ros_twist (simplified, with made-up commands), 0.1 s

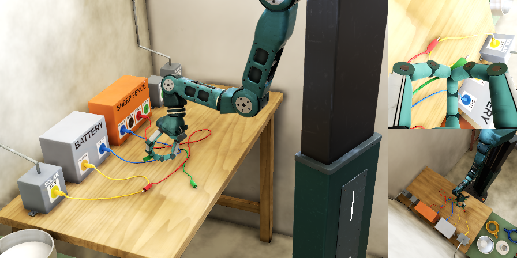R 409 239 103, 17 68 -71, 72 41 56, 3, tips 0 -11 136, 6 3 133, -10 6 137. Base. Camera -778 1031 983, 67 -56 -49, -66 -75 -6

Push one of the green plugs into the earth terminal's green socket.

twist: {linear: {x: 0.022, y: 0.012, z: 0.078}, angular: {x: 0.05, y: 0.03, z: -0.66}}
gripper: {position: 0.000}
thumb: {thumb_x: 0.000, thumb_y: 0.000, thumb_z: 0.000}
index: {index_x: 0.000, index_y: 0.000, index_z: 0.000}
middle: {middle_x: 0.000, middle_y: 0.000, middle_z: 0.000}
cmd_vel: {linear: {x: 0.000, y: 0.000}, angular: {z: 0.00}}
